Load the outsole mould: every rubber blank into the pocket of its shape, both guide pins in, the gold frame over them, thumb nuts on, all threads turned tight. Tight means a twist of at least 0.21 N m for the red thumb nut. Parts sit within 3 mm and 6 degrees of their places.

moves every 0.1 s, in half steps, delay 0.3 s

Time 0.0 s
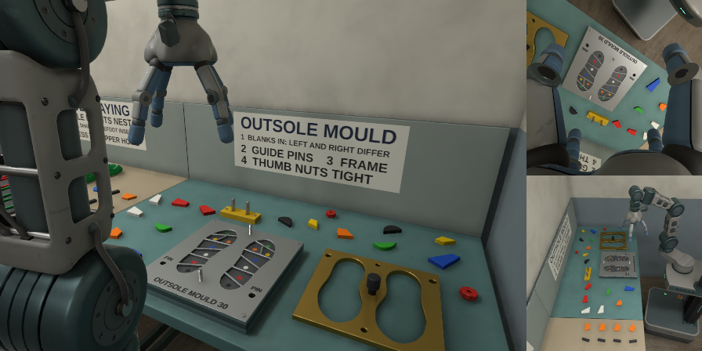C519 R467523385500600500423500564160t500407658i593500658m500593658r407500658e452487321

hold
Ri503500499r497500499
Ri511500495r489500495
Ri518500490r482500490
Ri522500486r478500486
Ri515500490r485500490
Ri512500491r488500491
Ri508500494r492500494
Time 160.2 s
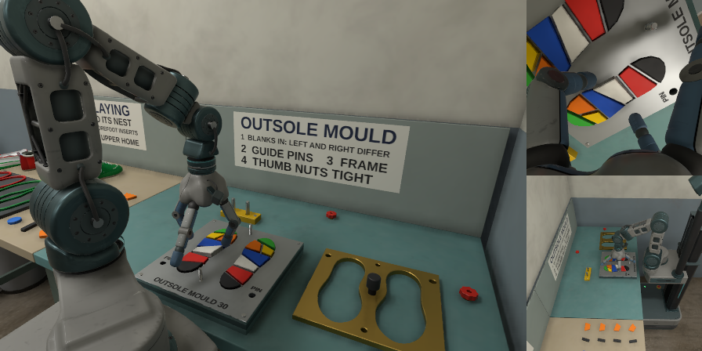C519 R466592411500600500405500532072t500455658i624500638m500545658r376500638e427487366

hold
R502510499
R502520499
R502522499
R500516500
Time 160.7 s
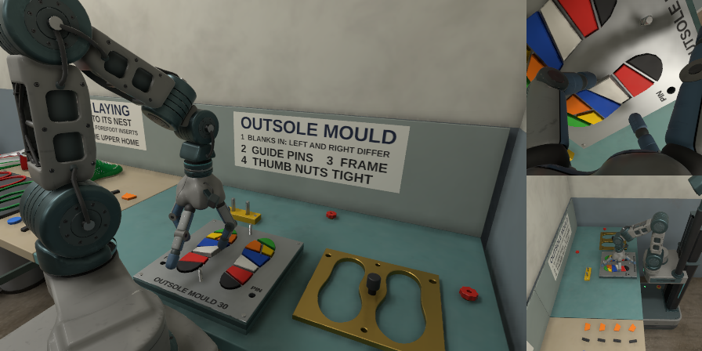C519 R465593412500600500405500532072t500455658i624500638m500545658r376500638e427487366

R495508503
R491502504
R488500503
R490500502
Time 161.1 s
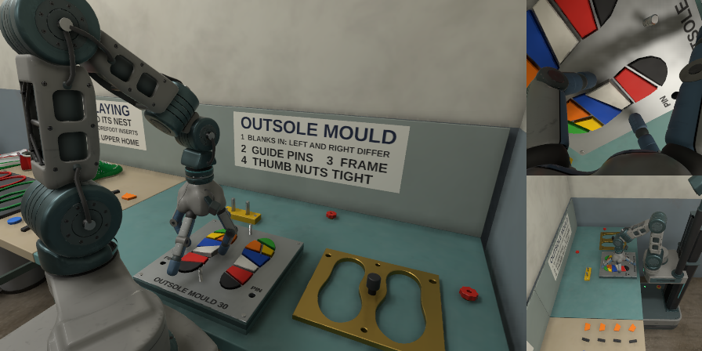C519 R465597411500600500405500532072t500455658i624500638m500545658r376500638e429487368

R492500502
R495500503
hold
hold
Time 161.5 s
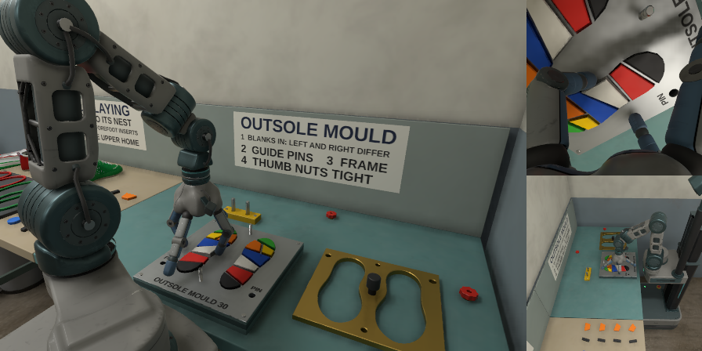C519 R463598412500600500405500532072t500454658i624500638m500545658r376500638e428487368

R505500497
R509498496
R510492498
R508486498
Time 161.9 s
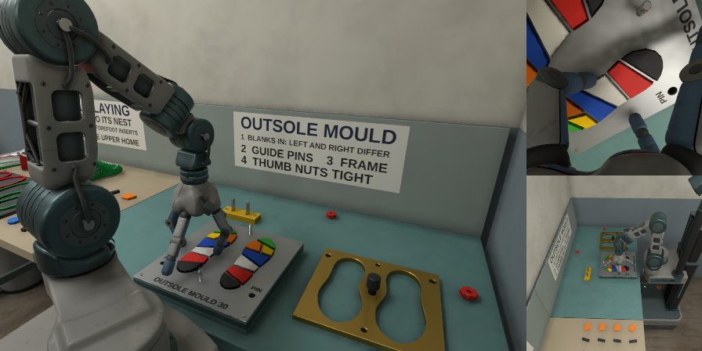C519 R462598413500600500405500532072t500454658i624500638m500545658r376500638e428487368

R504490498
hold
hold
R489488496500512500500
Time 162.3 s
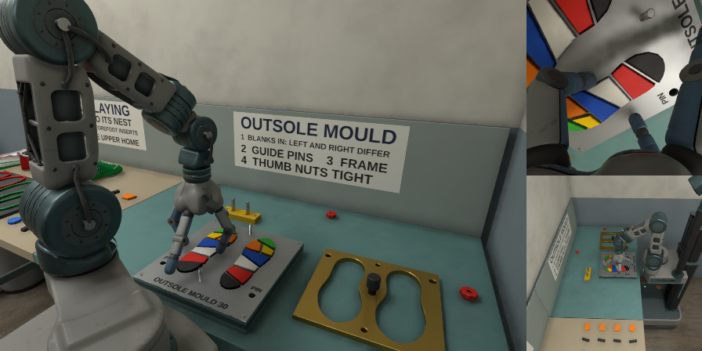C519 R464596412500600500405500532072t500454658i624500638m500545658r376500638e428487368

R478480490500528500500
R460484481498550501500
R452494476498564501500
R455504479500556500500
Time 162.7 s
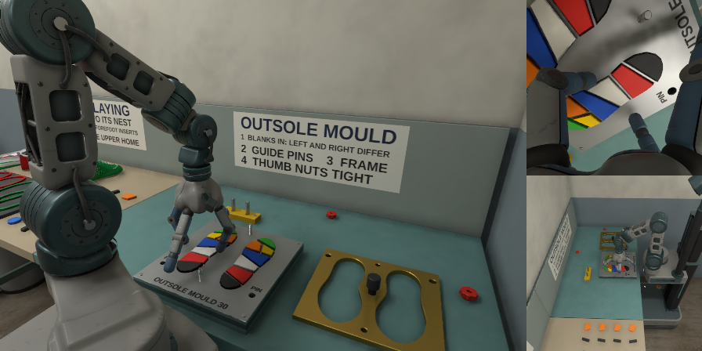C519 R463595412500600500406500535072t500454658i624500638m500545658r376500638e426487366

R469510486500540500500
R486510493498522501500
R495510498
R498510496500500500500
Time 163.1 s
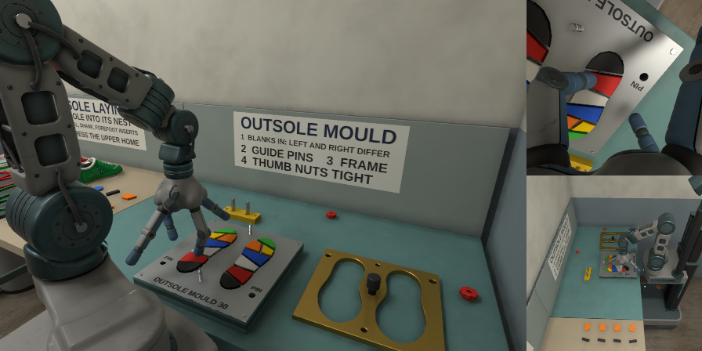C519 R454593407500600500427500568072t500454658i624500638m500545658r376500638e420487359

R500508496
R500506496
R500506496
hold
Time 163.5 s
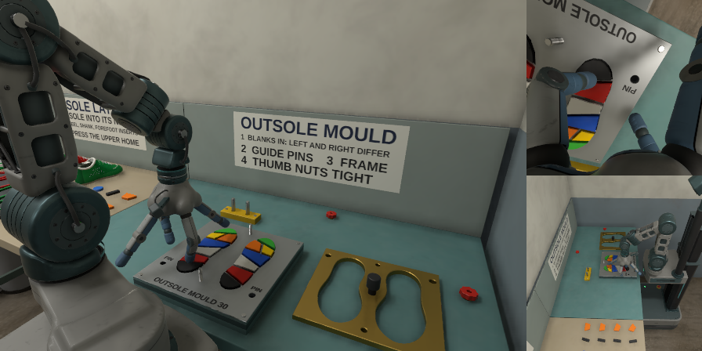C519 R452595406500600500434500575072t500454658i624500638m500545658r376500638e420487359

hold
R500496500
R500490500
R500484500
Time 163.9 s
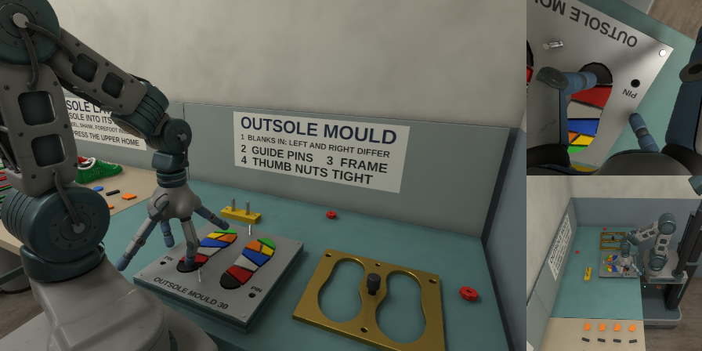C519 R452597405500600500434500575072t500455658i624500638m500545658r376500638e420487359

R500482500
hold
R500496500
hold
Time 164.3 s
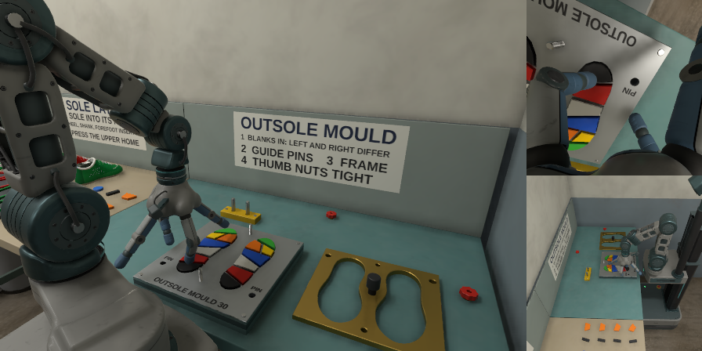C519 R452595405500600500434500575072t500455658i624500638m500545658r376500638e419487358

hold
R509488505
R523476511499498503500t500506500m500494500
R550474528497496503500t500512500m500488500
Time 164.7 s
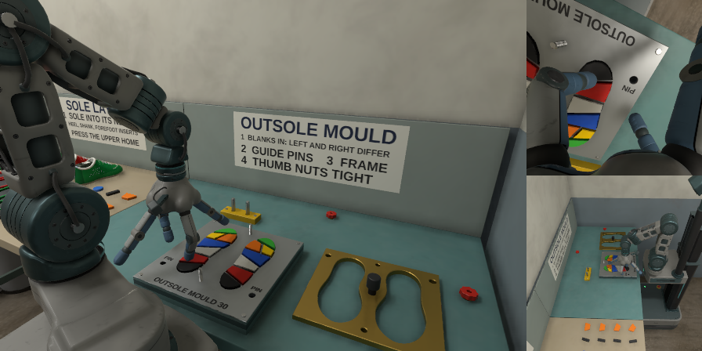C519 R452593405500600500434500575072t500455658i624500638m500545658r376500638e418487357

R576480540495496504500t500512500m500488500
R593490550494496507500
R599496553494496507500t500509497i499500501m500487496r501500501
R602500554494494507500t500504500i500500499m500496500r500500499
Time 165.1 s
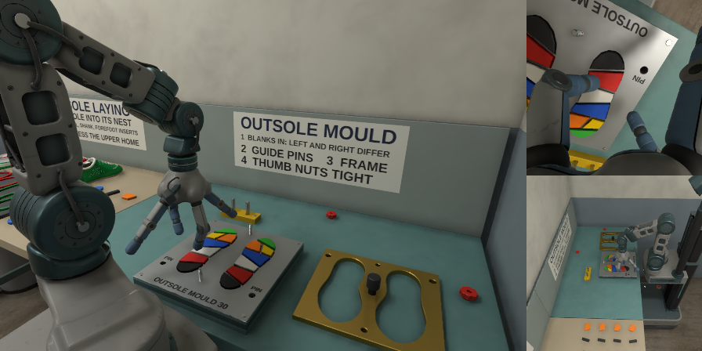C519 R459589409498600498433500574056t500463658i624500638m500538658r376500638e421487360

R602500554494494505500t500509497i499500501m500486495r501500501e586522577
R604500553495494504500t500499502i501500499m500502502r499500499
R602502554495494504500t500506498i498500502m500490497r502500502
R605502555496496506500t500496502i501500499m500506503r500500499
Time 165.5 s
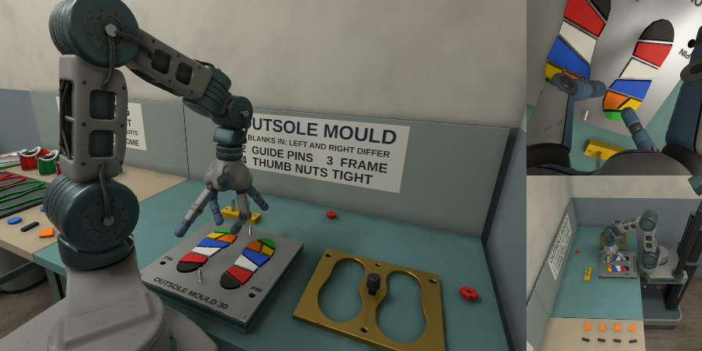C519 R480588421493600493430500571037t500472657i623500639m500528656r377500639e439488377

R602502554496496506500m500505502
R600500555495494504500i501500499
R600500555494494505500r499500500
R602502554494494505500r499500500
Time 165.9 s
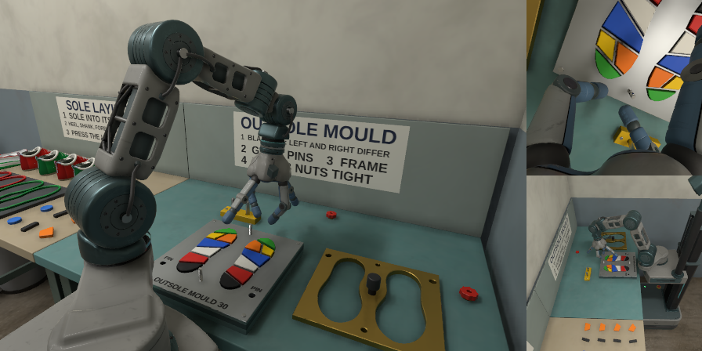C519 R502588432489599488427500569032t500474657i623500639m500524656r377500639e459495392

R599506552495496504500r500500501
R587520546497496503500
R573532539497496503500
R549538526
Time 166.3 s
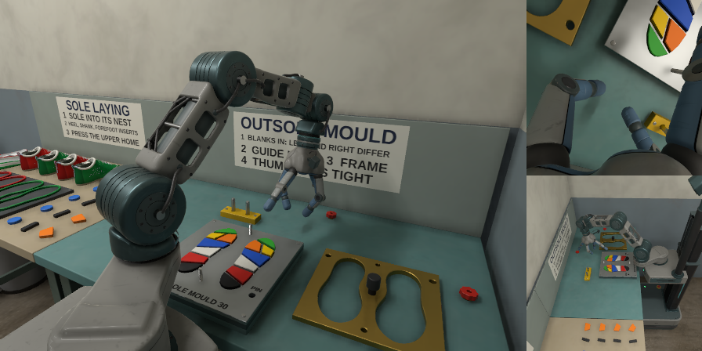C519 R524588444485597482424500565039t500471658i624500638m500529658r376500638e480505405

R524534513
R504518505r500500499
R501506502
R502500499500500500500
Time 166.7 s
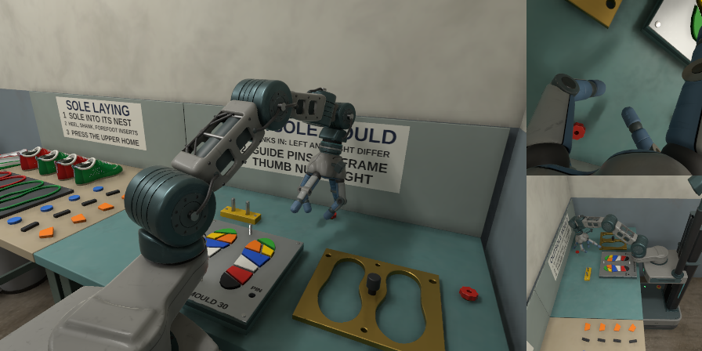C519 R537595451483596480423500564040t500471658i624500638m500529658r376500639e498517413

R500500500
hold
R500498500
R500486500
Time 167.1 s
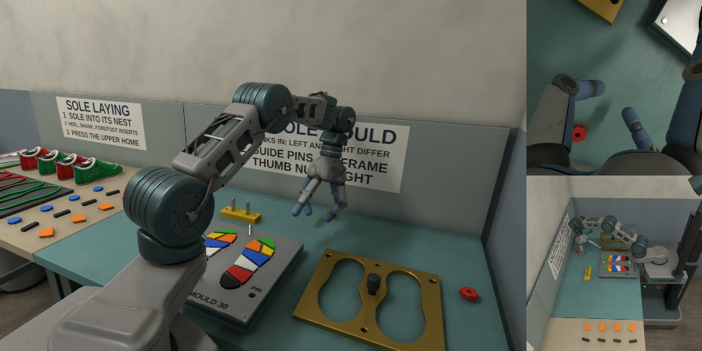C519 R537596451483596480423500563040t500471658i624500638m500529658r376500638e499519414

R496472502502500499500
R484456503506500495500e465474492
R468446508513500490500e440462484
R447458513518500483500e416446470
R439478515523500478500e405438460
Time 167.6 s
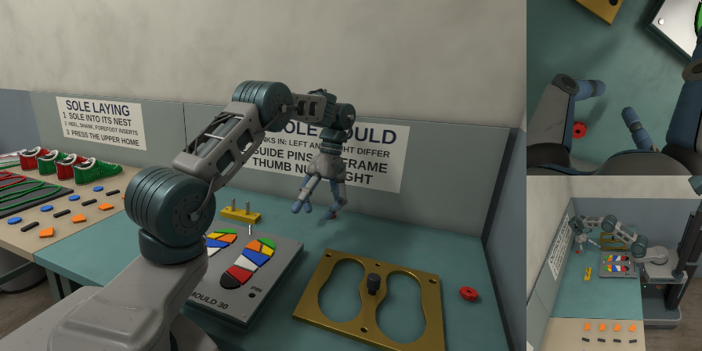C519 R537594451483597480423500563040t500471658i624500638m500529658r376500638e498518414

R446490512521500484500
R462496509515500489500
R485500505506500495500
R495500503
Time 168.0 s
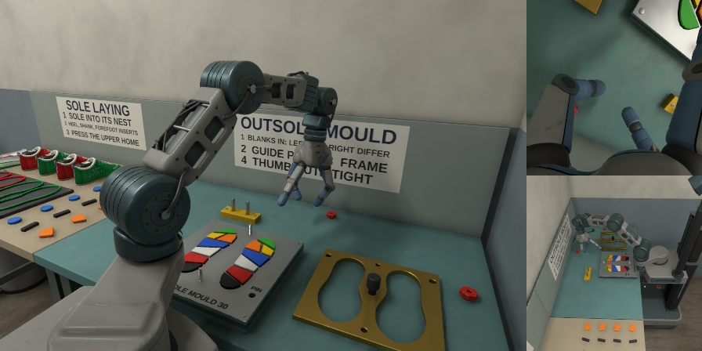C519 R528586454495600493423500564040t500471658i624500638m500529658r376500638e482507408

hold
hold
Rm500501500
Rt500491503i496500504m500510503r504500504
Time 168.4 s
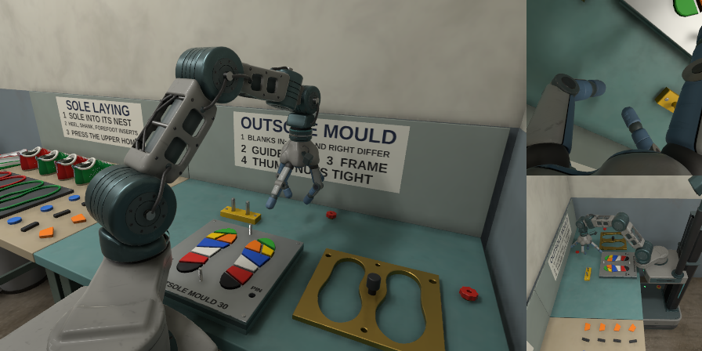C519 R523585455500600500423500563040t500471658i624500638m500529658r376500638e475503404

Rt500470506i486500511m500530506r513500511
Rt500452503i476500516m500550503r524500516
Rt500451497i474500515m500553497r526500515
Rt500465494m500538494
Ri490500505
Ri496500502
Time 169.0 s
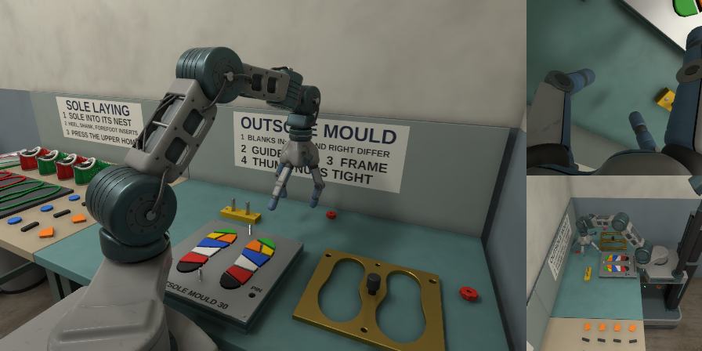C519 R523585455500600500423500563095t500442664i612500648m500555663r388500648e475504404

hold
Rt500505500i493500501m500495500r507500501
R492494502500504500500t500511500i488500500m500489500r513500501
R480486505500508500500t500511500i489500500m500489500r513500501
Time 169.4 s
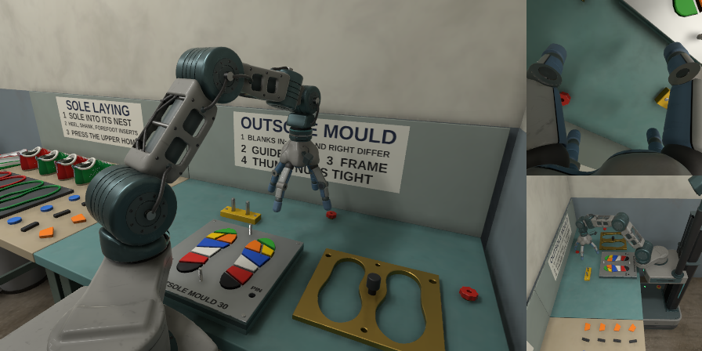C519 R523585455500600500423500563160t500407658i594500657m500593658r406500657e475504404

R471486509500512500500t500510499i490500499m500490499r511500499
R467492511500516500500t500510499i489500499m500490499r510500499
R464496512500516500500t500511500i489500500m500489500r510500500
R461496511500516500500t500512500i488500500m500488500r512500500
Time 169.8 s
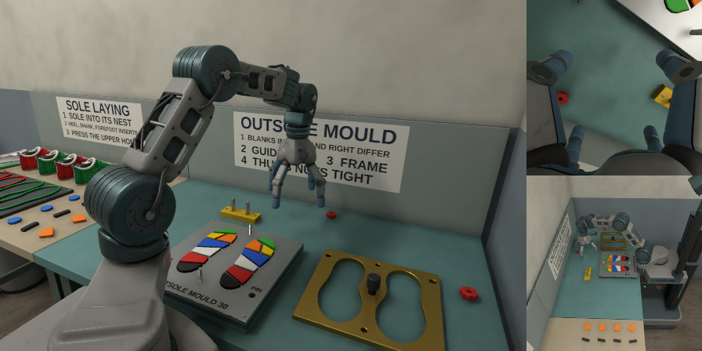C519 R520583456500600500425500566145t500418658i582500658m500582658r418500658e473503404

R461498511500518500500t500512500i488500500m500488500r512500500
R459498512500518500500t500511500i488500500m500489500r511500500
R459498512500518500500t500512500i488500500m500488500r511500500
R458500513500518500500t500512500i488500500m500488500r512500500
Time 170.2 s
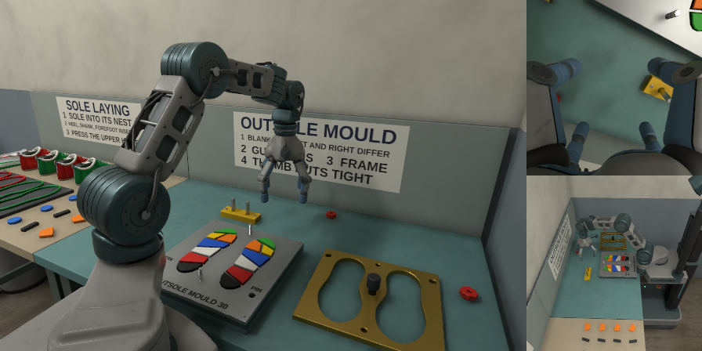C519 R512582459500600500434500575118t500433658i569500658m500569658r431500658e468502404

R459500512500518500500t500512500i488500500m500488500r512500500
R459500512500518500500t500512500i488500500m500488500r512500500
R461502511500518500500t500512500i488500500m500488500r512500500
R461506511500516500500t500512500i488500500m500488500r512500500
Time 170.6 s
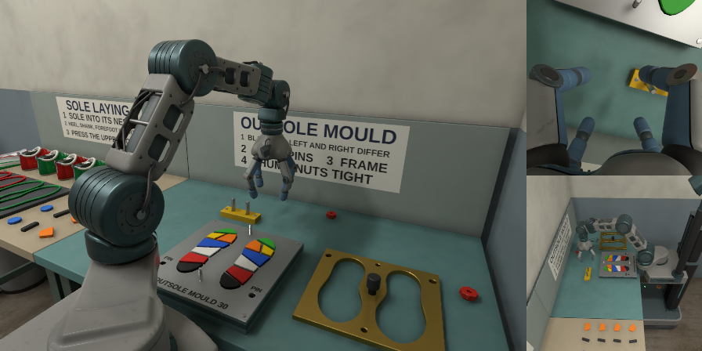C519 R503582461500600500445500584089t500448658i555500658m500555658r445500658e463501404

R464508512501514502500t500513500i488500500m500487500r513500500
R466510511501514502500t500513500i487500500m500487500r513500500
R471514509500514500500t500508500i487500500m500487500r513500500
R473518508500512500500t500506500i489500500m500492500r508500500
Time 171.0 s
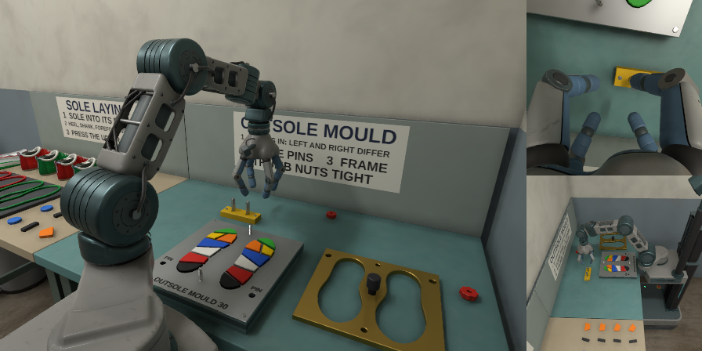C519 R495583464500600500456500590060t500463658i541500658m500541658r459500658e458500404

R478522506500510500500i494500500m500494500r506500500
R485524505500508500500t500504498i496500498m500496498r505500498
R490524502t500508496i490500495m500488495r512500495
R494522501500502500500t500501500i499500500m500498500r502500500
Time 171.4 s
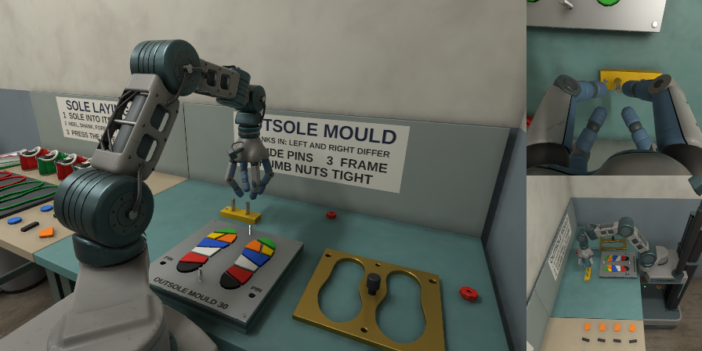C519 R489586466500600500465500594035t500474658i527500658m500528658r472500658e455501405

Rt500498501
R500504500t500496502
hold
hold
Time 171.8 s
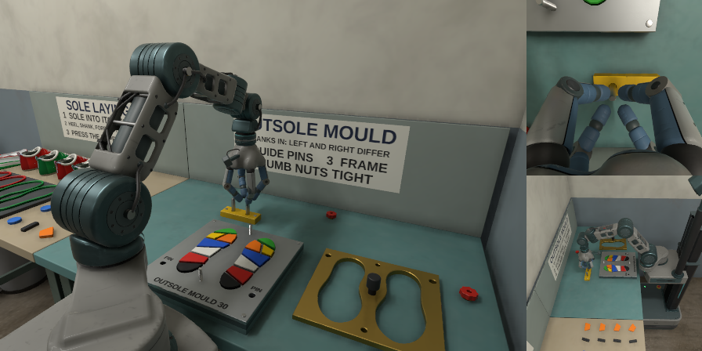C519 R487591466500600500468500595024t500478656i521500656m500522656r479500656e454502406

R504502500r499500500
R506504499t500504500i495500500m500495500r505500500
R505512497
R502518499t500505500i495500500m500495500
R500518500t500503499i496500498m500495498r504500498
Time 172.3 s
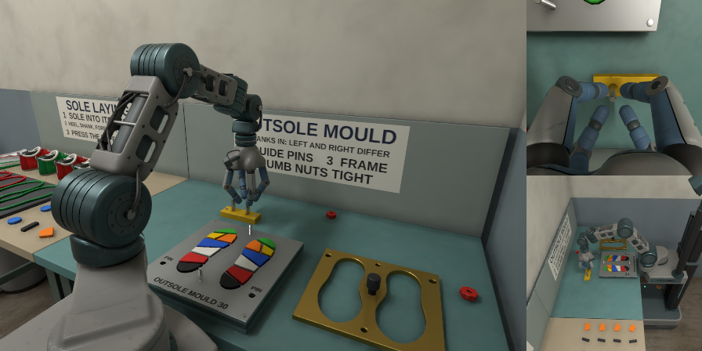C519 R487592466500600500468500595029t500476657i524500657m500524657r476500657e454502407

R500516500t500509496i487500494m500487494r513500494
Rt500502499i496500498m500496498r505500498
Rt500505498i491500496m500491496r509500496
R500500500t500505497i490500495m500491495r510500495
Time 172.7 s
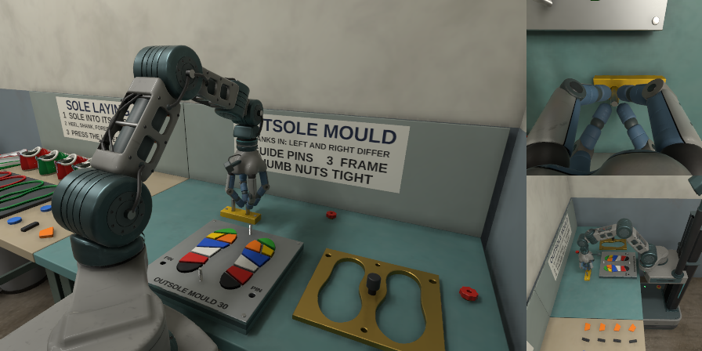C519 R488595466500600500468500595017t500481657i518500656m500518657r482500657e455503407

Rt500513492i479500487m500480487r521500487
Rt500522485i467500474m500468475r533500474
R500492500t500524483i463500469m500464470r537500469
R500476500m500465471e493498494
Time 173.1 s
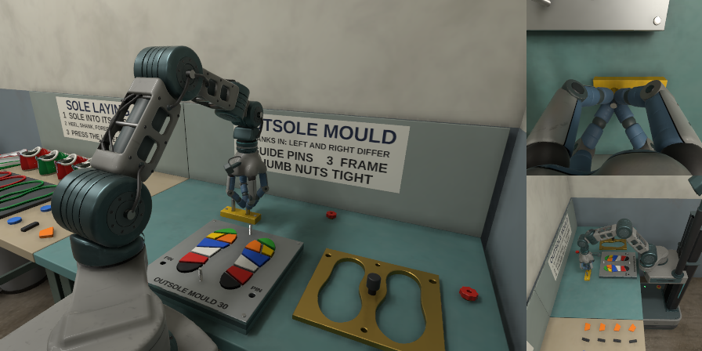C519 R488596466500600500468500595008t500486655i513500655m500512654r487500655e455503408

R494460492e486490484
R484450474e477478469
R469456452
R454470429
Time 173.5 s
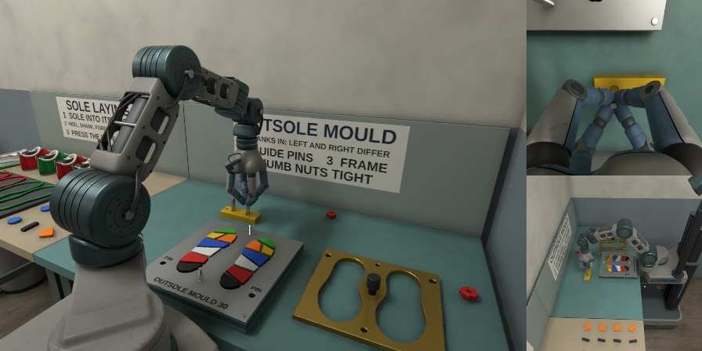C519 R487593466500600500468500595005t500487654i512500654m500511653r488500654e455503407

R441486415
R438494408
R439498405
R436500404
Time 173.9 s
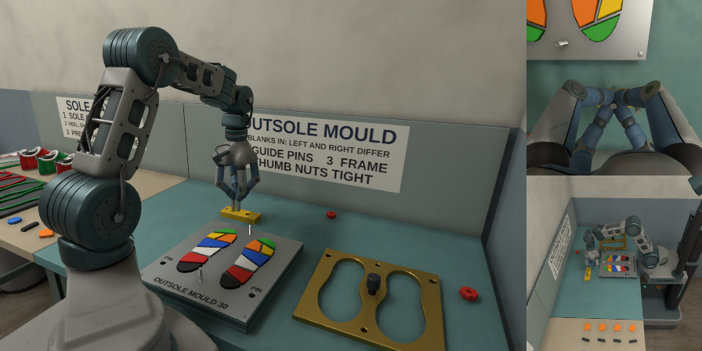C519 R480585454500600501468500595005t500487654i512500654m500511653r488500654e447496397

R436500404
R437500406
R437500406
R437500406
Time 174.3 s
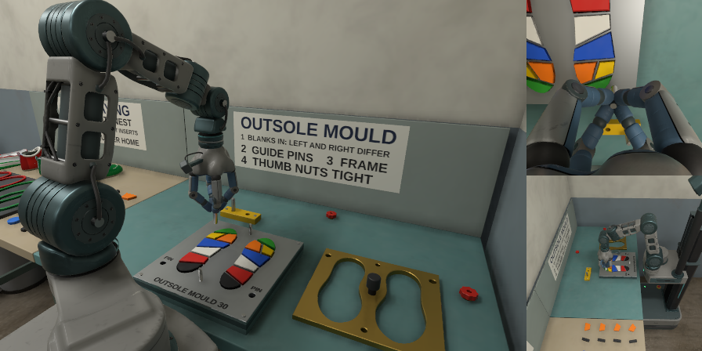C519 R466585434500600501468499595005t500487654i512500654m500511653r488500654e434489380

R440502409
R445506413
R455512431e457498445
R470516454
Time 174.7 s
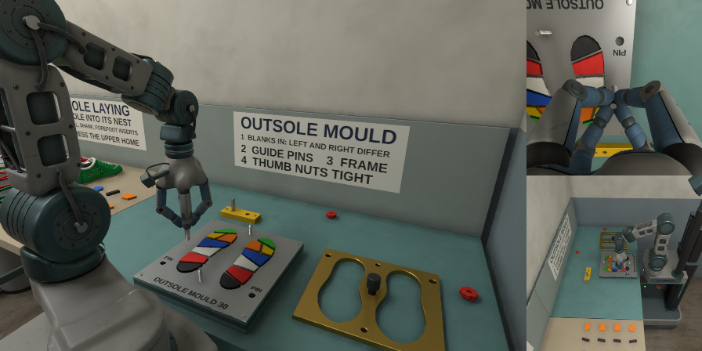C519 R453585414500600501468499595005t500487654i512500654m500511653r488500654e421487361

R485514476
R497508493
hold
R500500500
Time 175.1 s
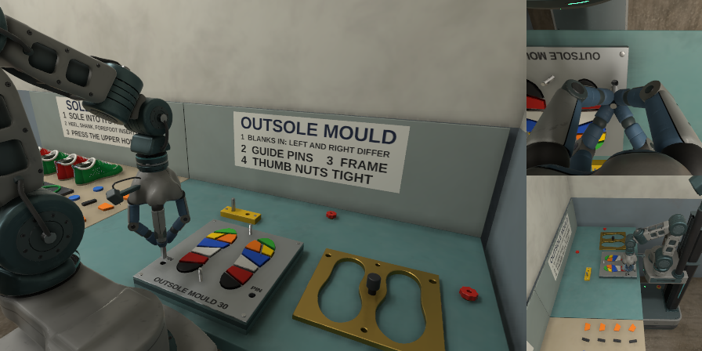C519 R444587401500600501468500595005t500487654i512500654m500511653r488500654e412487348

hold
R501502502
R500506500
R498510501
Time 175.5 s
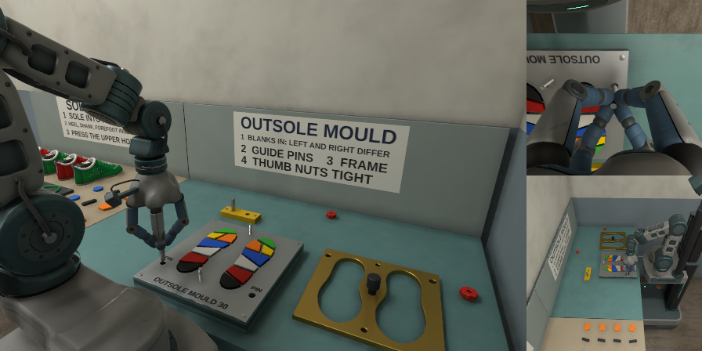C519 R444588401500600500468500595005t500487654i512500654m500511653r488500654e411487347

R498512501
R500514500
R503516501t500523485i463499469m500466472r537499469
R500520500
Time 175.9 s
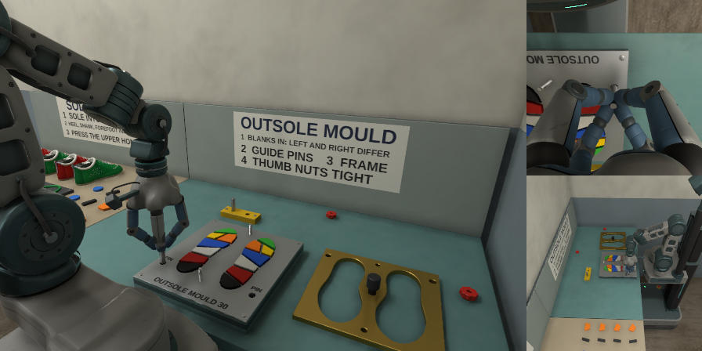C519 R444590401500600500468500595005t500487654i512500654m500511653r488500654e412487348

R500526500
R500526500
R500520500
R500514500t500524484i464500470m500465471r536500470
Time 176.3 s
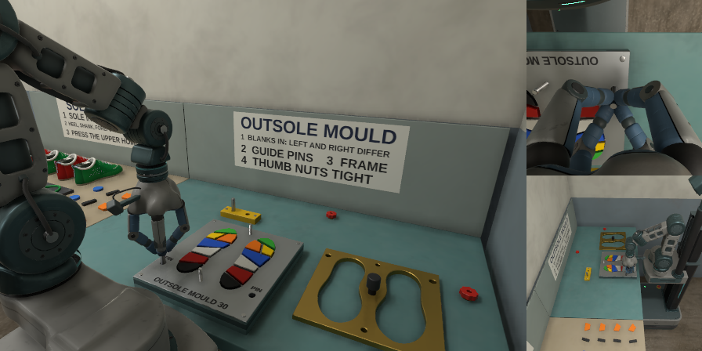C519 R444593401500600500468500595005t500487654i512500654m500511653r488500654e413487350

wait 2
R500518500
hold
R499510498
R499502498t500518489i471500479m500472480r529500479
R499500498t500506497i489500494m500490494r511500494
